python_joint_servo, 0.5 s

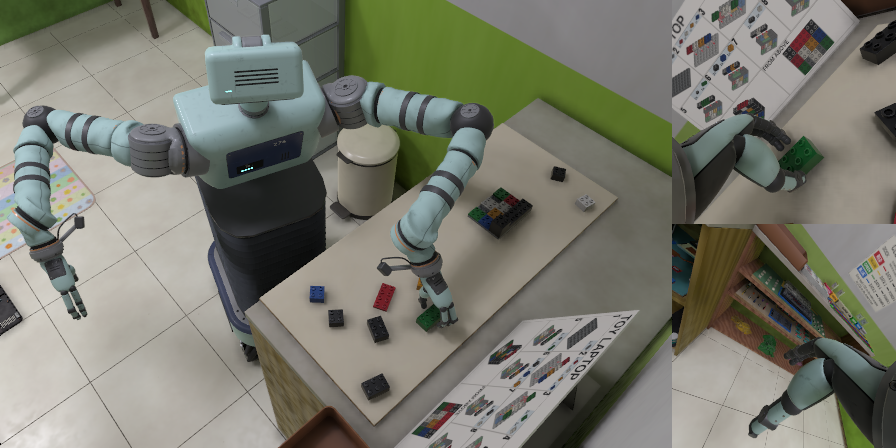R joints -56 50 66 134 107 -63 11, 264 -498 823, 0 0 -100, 100 0 0, 81, tips 13 -10 103, 18 89 104, 3 90 105. L joints 112 65 -91 103 -141 85 -118, 636 193 857, 0 0 -100, -96 -29 0, 40, tips 13 -14 104, 20 -66 105, 5 -67 105. Torso joints 111. Base. Camera 1049 -216 1892, -55 24 -80, 41 91 0
right.servo_j([-0.979, 0.873, 1.150, 2.334, 1.869, -1.095, 0.186])
right.gripper.move(0.081)
right.move_thumb(0.013, -0.010, 0.103)
right.move_index(0.018, 0.089, 0.104)
right.move_middle(0.003, 0.090, 0.105)
left.servo_j([1.954, 1.139, -1.589, 1.790, -2.457, 1.480, -2.063])
left.gripper.move(0.040)
left.move_thumb(0.013, -0.014, 0.104)
left.move_index(0.020, -0.066, 0.105)
left.move_middle(0.005, -0.067, 0.105)
torso.move(0.111)
base.move(0.000, 0.000, 0.000)

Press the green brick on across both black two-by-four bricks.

left.servo_j([1.929, 1.132, -1.595, 1.791, -2.477, 1.464, -2.040])
left.gripper.move(0.031)
left.move_thumb(0.013, -0.017, 0.104)
left.move_index(0.020, -0.064, 0.105)
left.move_middle(0.005, -0.065, 0.105)
